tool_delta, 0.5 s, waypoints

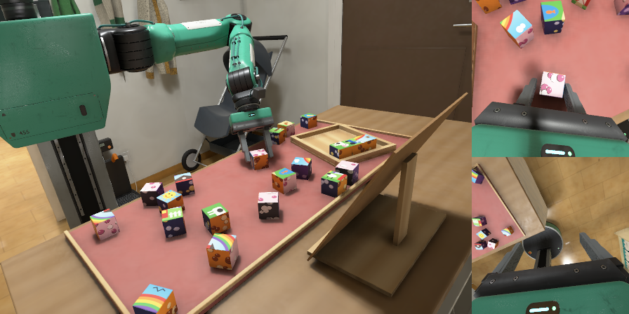R -501 55 373, 0 100 0, -89 0 -46, 110. L 24 349 778, 12 85 -51, -98 1 -22, 52. Base. Camera 385, -4 41 91, 99 11 0

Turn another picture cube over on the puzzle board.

R501500501 L513499498500437501500 B500500500
